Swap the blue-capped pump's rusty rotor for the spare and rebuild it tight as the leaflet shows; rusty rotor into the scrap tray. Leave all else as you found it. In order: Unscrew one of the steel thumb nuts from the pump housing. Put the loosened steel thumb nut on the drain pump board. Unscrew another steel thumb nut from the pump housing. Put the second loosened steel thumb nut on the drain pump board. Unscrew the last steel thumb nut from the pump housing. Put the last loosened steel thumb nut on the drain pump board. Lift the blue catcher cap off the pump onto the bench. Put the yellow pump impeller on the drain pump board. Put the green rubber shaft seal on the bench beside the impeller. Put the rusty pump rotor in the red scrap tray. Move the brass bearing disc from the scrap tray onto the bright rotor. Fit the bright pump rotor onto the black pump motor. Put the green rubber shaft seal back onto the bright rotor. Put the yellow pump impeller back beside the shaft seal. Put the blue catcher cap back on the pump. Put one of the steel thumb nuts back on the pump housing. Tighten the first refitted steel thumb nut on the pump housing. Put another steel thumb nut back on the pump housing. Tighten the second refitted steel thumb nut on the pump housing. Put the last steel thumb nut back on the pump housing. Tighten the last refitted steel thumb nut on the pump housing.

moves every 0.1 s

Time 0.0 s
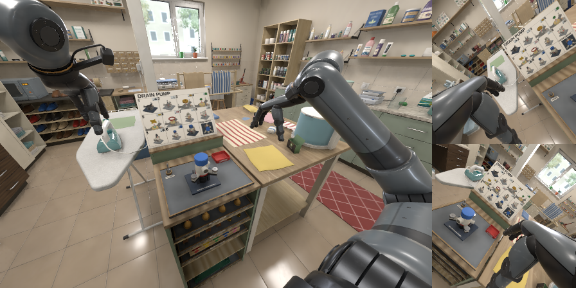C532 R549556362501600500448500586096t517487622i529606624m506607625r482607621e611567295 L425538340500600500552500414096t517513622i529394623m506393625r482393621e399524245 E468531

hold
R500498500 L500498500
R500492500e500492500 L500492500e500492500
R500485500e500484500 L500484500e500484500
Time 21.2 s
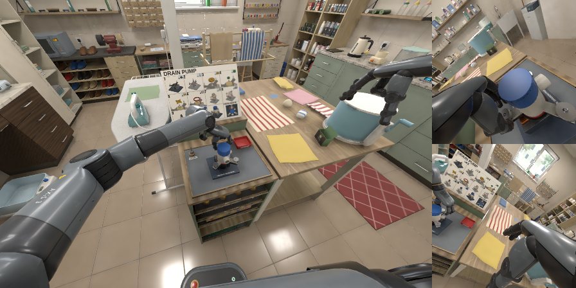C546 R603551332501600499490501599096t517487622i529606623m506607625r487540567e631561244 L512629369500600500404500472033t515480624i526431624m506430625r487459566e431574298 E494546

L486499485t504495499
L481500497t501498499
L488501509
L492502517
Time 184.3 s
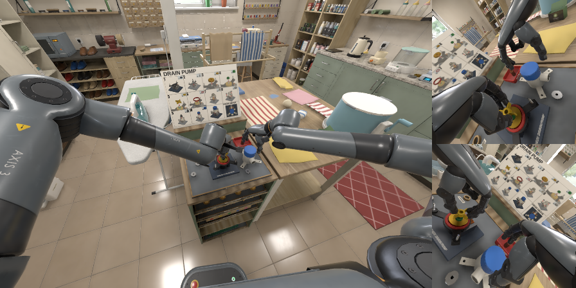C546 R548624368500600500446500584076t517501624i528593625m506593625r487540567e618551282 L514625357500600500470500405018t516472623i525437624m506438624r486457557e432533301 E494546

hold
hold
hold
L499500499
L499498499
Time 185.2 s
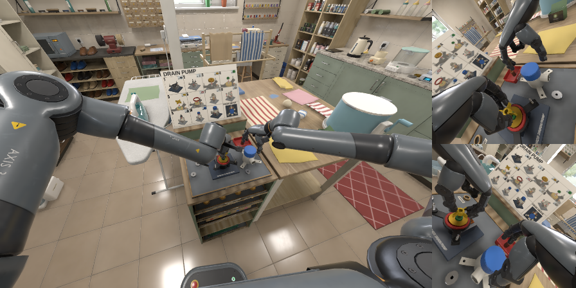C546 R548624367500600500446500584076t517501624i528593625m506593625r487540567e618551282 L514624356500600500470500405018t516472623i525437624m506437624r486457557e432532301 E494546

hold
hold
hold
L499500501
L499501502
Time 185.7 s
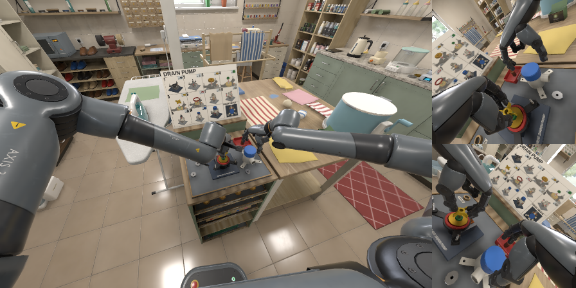C546 R548624367500600500446500584076t517501624i528593625m506593625r487540567e618551282 L514624357500600500470500405018t516472623i525437624m506437624r486457557e432532301 E494546

L499503502
L500504501
L500504500
L500504500
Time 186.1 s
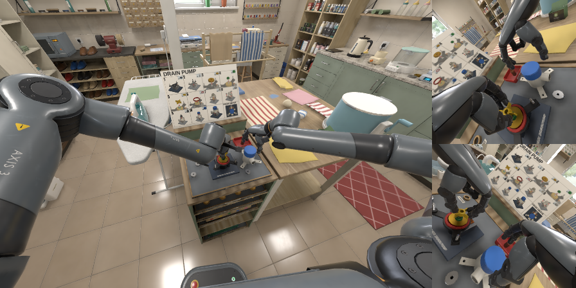C546 R548624367500600500446500584076t517501624i528593625m506593625r487540567e618551282 L514625357500600500470500405018t516472623i525437624m506437624r486457557e432533301 E494546

hold
hold
hold
L500503500
L500505500
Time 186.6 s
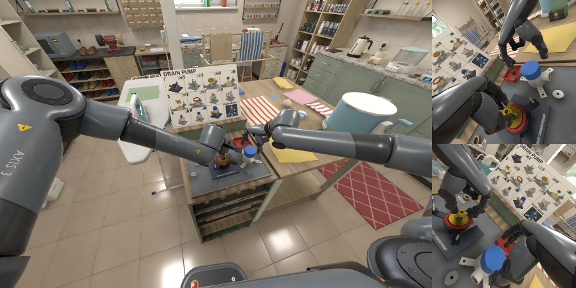C546 R548624367500600500446500584076t517501624i528593625m506593625r487540567e618551282 L514626357500600500470500405018t516472623i525437624m506437624r486457557e432534301 E494546

L500506500
L500506500
hold
hold
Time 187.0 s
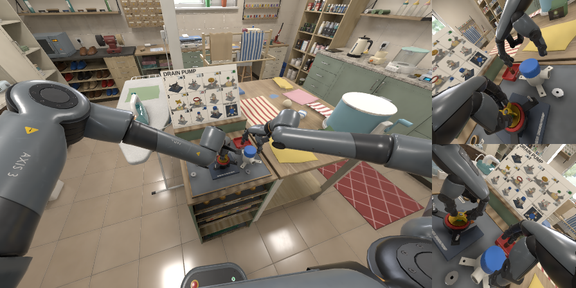C546 R548624367500600500446500584076t517501624i528593625m506593625r487540567e618551282 L514628357500600500470500405018t516472623i525437624m506437624r486457557e432536302 E494546

hold
L500502500
L500503500
L500503500
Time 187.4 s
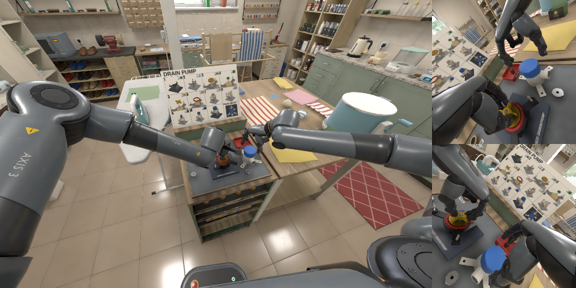C546 R548624368500600500446500584076t517501624i528593625m506593625r487540567e618551282 L514628357500600500470500405018t516472623i525437624m506437624r486457557e432536302 E494546

hold
hold
Lt500494499i500503500m500502500
Lt501500500i500500501m500500501
Lt500501500i500499500m500499500
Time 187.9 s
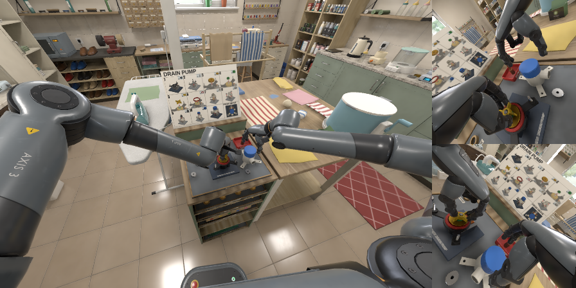C546 R548624368500600500446500584076t517501624i528593625m506593625r487540567e618551282 L514629357500600500470500405020t516473623i525437625m506437625r486457557e433537302 E494546

Lt500501500i500498500m500498500
Lt500502500i500497499m500498499
Lt500502500i500497500m500497500
Lt500509500i501490500m500490500r500502504
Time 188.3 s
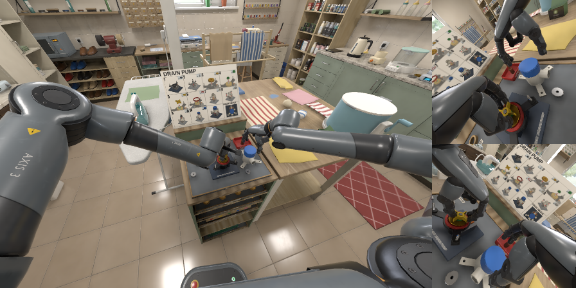C546 R548624367500600500446500584076t517501624i528593625m506593625r487540567e618551282 L514629357500600500470500405025t516475623i525434624m506434624r486457557e433537302 E494546

Lt500509500i501490500m500490500r500502506
Lt500506500m500492500r500502507
Lr500501505
Lr500501504
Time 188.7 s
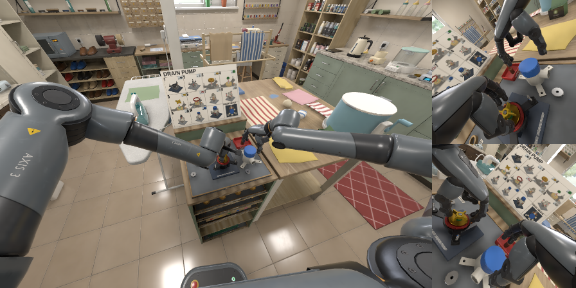C546 R548624367500600500446500584076t517501624i528593625m506593625r487540567e618551282 L514629357500600500470500405042t516483623i526424624m506425624r487459564e433537302 E494546

Lt501500500
R500504500t500502500i500499500m500499500 L500495500r500500502
R500512500t500510501i500496501m500495500r500500498 L500485500e499486497
R500518499t500503500i500499500m500498500r500500499 L495480497500501500500e495482495
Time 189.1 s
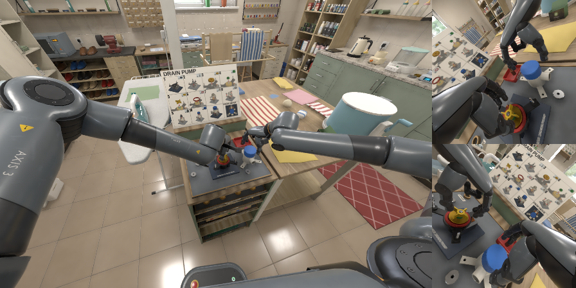C546 R548627367500600500446500584069t517505624i528591625m506591625r487540566e618552282 L513625357500600500470500405042t517483623i526424624m506424624r487460566e432534301 E494546

R500519499t500498500m500501500r500500501 L488482493500502500500e485483492
R500516500t500495499m500502500r500500501 L475487487500502500500e475487489
R500513500 L462490481500504500500e463488483
R499508499t500504500i500496500m500493500 L454492477500505500500e457488477
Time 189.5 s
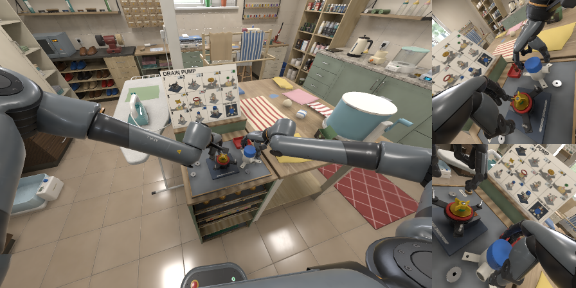C546 R548634367500600500446500584073t517502624i528592625m506592625r487540567e617556283 L501619351500600501465501406042t517483623i526424624m506424624r487460567e421528296 E494546

Rt500511500i499490500m500488500 L451492475499505500500
R500500500t500512500i499489500m500488500 L452492475499505500500
Rt500510500i499489500m500493500 L452493475499505500500
R500500500t500499500i500501500m500500499 L452493475499505500500e463490459
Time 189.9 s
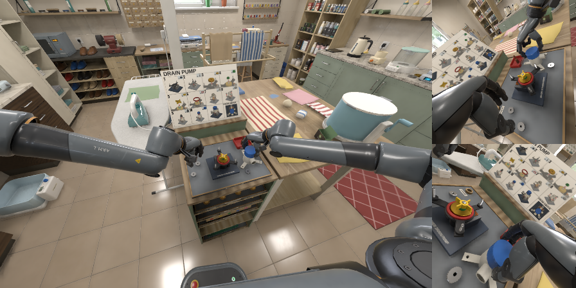C546 R548634367500600500446500584054t517511624i527581625m506581625r487540567e617556283 L480616340500600501459501409042t517483623i526424624m506424624r487460567e402524282 E494546

Rt501509500i500499500m500496499r500500498 L453493476500505501500
Rt501520498i500494500m500491498r500500497 L461494480500504501500
Rt502524496i499490499m500489498 L474496487499503500500
Ri499490499r500500497 L487499494
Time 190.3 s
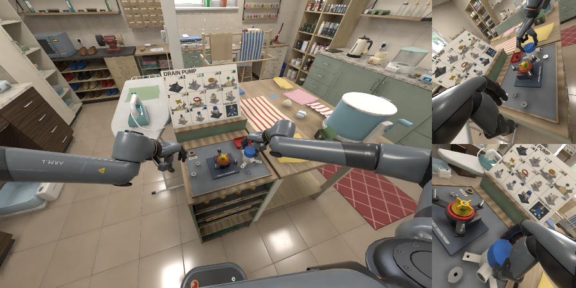C546 R548634367500600500446500584051t517514624i527582625m506582624r487540564e618557283 L466614333501600501454501411042t517483623i526424624m506424624r487460567e390522266 E494546

Rt502525495i499485498m500483497r500500497 L496500499
hold
Ri499485498r500500497 L500500500
hold
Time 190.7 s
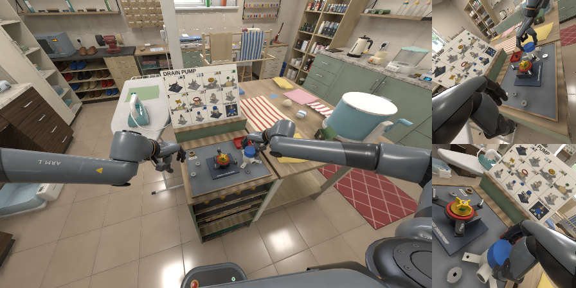C546 R548634367500600500446500584051t517513624i527581625m506580625r487540560e617557283 L465614333500600500454500411042t517483623i526424624m506424624r487460567e389522265 E494546

hold
Rt502527495i499487498m500485496r500501497
R500495500
R500486500
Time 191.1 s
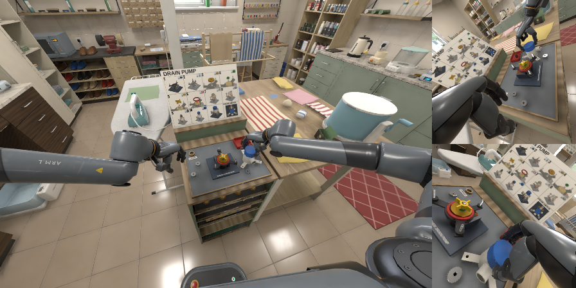C546 R548633367500600500446500584051t516513624i527580625m506580625r487541557e617556283 L465614333500600500454500411042t517483623i526424624m506424624r487460567e389521265 E494546

R497477502
R491471505r500501499
R484464509
R477458511
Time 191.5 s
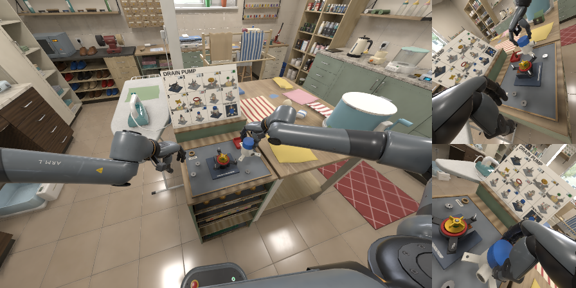C546 R543619370500600500447500585051t516513624i527580625m506580625r486542556e617552284 L465614333500600500454500411042t517483623i526424624m506424624r487460567e389521265 E494546

R469459507e487488516
R460463499
R453474489
R447485481
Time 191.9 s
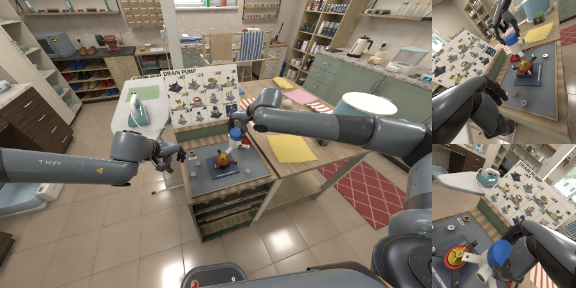C546 R525606369500600500447500585051t516513624i527580625m506580625r486542556e611549292 L465614333500600500454500411042t517483623i526424624m506424624r487460567e389522265 E494546

R453497478
R466507480
R481510485
R493506493
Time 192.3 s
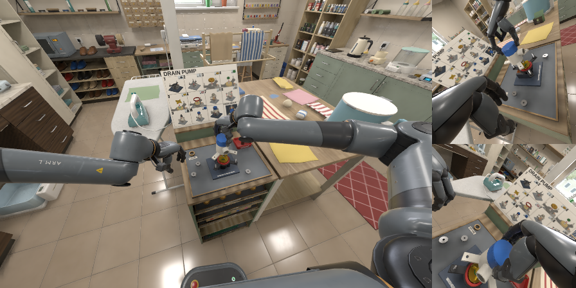C546 R512608361500600500447500585051t516513624i527580625m506580625r486542556e606553297 L465614333500600500454500411042t517483623i526424624m506424624r487460567e390522265 E494546

R499501498
hold
hold
hold
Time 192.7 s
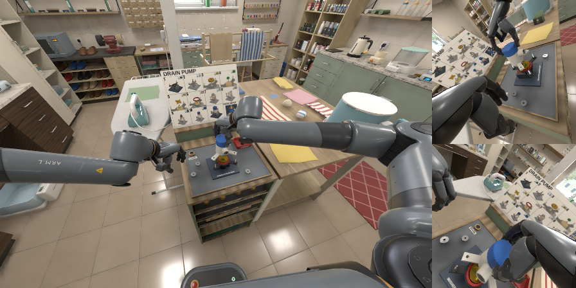C546 R512608361500600500447500585051t516513624i527580625m506580625r486542556e605554297 L465614333500600500454500411042t517483623i526424624m506424624r487460567e389522265 E494546

R501499497
R502500494
R503500489
R504501487
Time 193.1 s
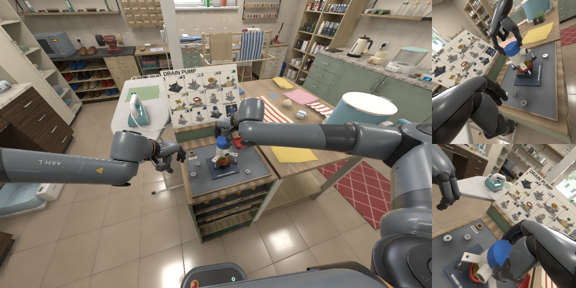C546 R513608358500600500447500585051t516513624i527580625m506580625r486542556e607554296 L465614333500600500454500411042t517483623i526424624m506424624r487460567e389522265 E494546

R503503490500499500500
R501505496
R500505499
R500505500
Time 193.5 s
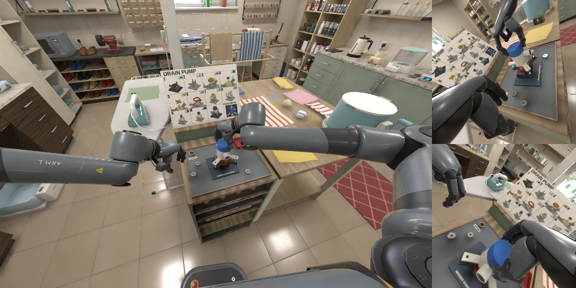C546 R513611356500600500446500584051t516513624i527580625m506580625r486542556e608554295 L465614333500600500454500411042t517483623i526424624m506424624r487460567e389522265 E494546

R500503500
hold
hold
R501500500
R501502500
